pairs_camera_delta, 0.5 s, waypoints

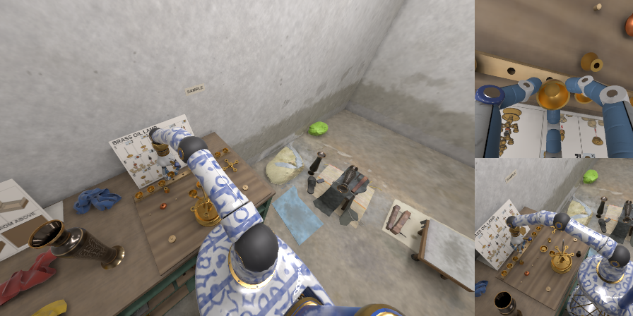R -376 91 913, -2 78 63, -90 26 -34, 34, tips 0 -25 146, 21 12 146, -22 12 146. Base. Camera 826, 0 -66 -75

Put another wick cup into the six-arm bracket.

position x=+87 y=-19 z=-77 rotation rx=-0.3 ry=+0.0 rz=+0.1 grip=-16 thumb thumb_x=+0 thumb_y=+9 thumb_z=-4 index index_x=-11 index_y=-7 index_z=-5 middle middle_x=+11 middle_y=-6 middle_z=-5
